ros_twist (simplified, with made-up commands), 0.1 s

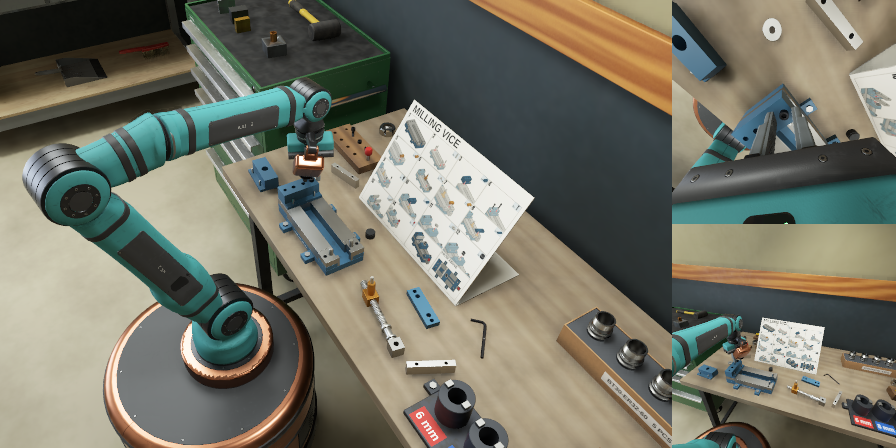R 373 58 919, 1 0 -100, 91 -41 1, 23. Camera -142 -941 1842, 36 62 -70, 87 -50 1

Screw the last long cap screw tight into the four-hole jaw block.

twist: {linear: {x: 0.089, y: 0.073, z: 0.058}, angular: {x: 0.00, y: 0.00, z: 0.73}}
gripper: {position: 0.023}
